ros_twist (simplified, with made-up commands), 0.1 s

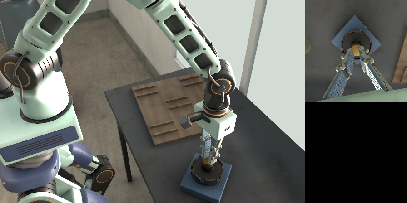R 425 -266 127, 0 0 -100, -18 98 0, 17. Base. Camera 94 -702 800, 27 71 -65, 92 -39 -5

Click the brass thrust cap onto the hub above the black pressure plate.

twist: {linear: {x: 0.000, y: 0.000, z: 0.000}, angular: {x: 0.00, y: 0.00, z: 0.00}}
gripper: {position: 0.001}
cmd_vel: {linear: {x: 0.000, y: 0.000}, angular: {z: 0.00}}
